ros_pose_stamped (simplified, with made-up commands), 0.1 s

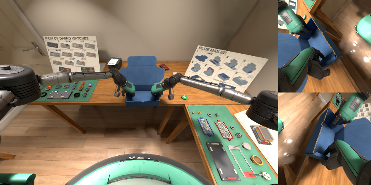R 515 -130 916, 18 -18 -97, 23 96 -14, 0, tips 12 34 124, 17 51 121, 6 46 59, -10 43 56, -22 42 51. L 509 88 930, 20 33 -92, -10 94 32, 24, tips 15 -24 124, 15 -82 125, 7 -43 74, -10 -40 66, -21 -40 59. Base. Head 0 48. Camera 83 0 1449, 66 0 -75, 0 -100 0
right_pose: {position: {x: 0.5149, y: -0.1302, z: 0.9161}, orientation: {x: 0.110, y: 0.985, z: -0.081, w: 0.102}}
right_gripper: {position: 0.0000}
right_thumb: {thumb_x: 0.0118, thumb_y: 0.0336, thumb_z: 0.1240}
right_index: {index_x: 0.0173, index_y: 0.0508, index_z: 0.1213}
right_middle: {middle_x: 0.0064, middle_y: 0.0458, middle_z: 0.0595}
right_ring: {ring_x: -0.0099, ring_y: 0.0429, ring_z: 0.0561}
right_little: {little_x: -0.0220, little_y: 0.0422, little_z: 0.0507}
left_pose: {position: {x: 0.5092, y: 0.0878, z: 0.9296}, orientation: {x: -0.034, y: 0.980, z: 0.165, w: 0.108}}
left_gripper: {position: 0.0238}
left_thumb: {thumb_x: 0.0151, thumb_y: -0.0237, thumb_z: 0.1244}
left_index: {index_x: 0.0146, index_y: -0.0815, index_z: 0.1255}
left_middle: {middle_x: 0.0065, middle_y: -0.0434, middle_z: 0.0742}
left_ring: {ring_x: -0.0097, ring_y: -0.0401, ring_z: 0.0657}
left_little: {little_x: -0.0214, little_y: -0.0396, little_z: 0.0590}
base: {forward: 0.0000, left: 0.0000, turn_left: 0.000}
head: {pan: 0.001, tilt: 0.838}

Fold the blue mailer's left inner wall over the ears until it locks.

right_pose: {position: {x: 0.5144, y: -0.1297, z: 0.9100}, orientation: {x: 0.108, y: 0.986, z: -0.080, w: 0.101}}
right_thumb: {thumb_x: 0.0141, thumb_y: 0.0635, thumb_z: 0.1111}
right_index: {index_x: 0.0201, index_y: 0.0345, index_z: 0.1125}
right_middle: {middle_x: 0.0066, middle_y: 0.0448, middle_z: 0.0626}
right_ring: {ring_x: -0.0100, ring_y: 0.0420, ring_z: 0.0560}
right_little: {little_x: -0.0217, little_y: 0.0423, little_z: 0.0505}
left_pose: {position: {x: 0.5124, y: 0.0907, z: 0.9266}, orientation: {x: -0.030, y: 0.974, z: 0.194, w: 0.109}}
left_gripper: {position: 0.0210}
left_thumb: {thumb_x: 0.0151, thumb_y: -0.0267, thumb_z: 0.1244}
left_index: {index_x: 0.0156, index_y: -0.0812, index_z: 0.1257}
left_middle: {middle_x: 0.0066, middle_y: -0.0435, middle_z: 0.0743}
left_ring: {ring_x: -0.0098, ring_y: -0.0404, ring_z: 0.0659}
left_little: {little_x: -0.0212, little_y: -0.0396, little_z: 0.0591}
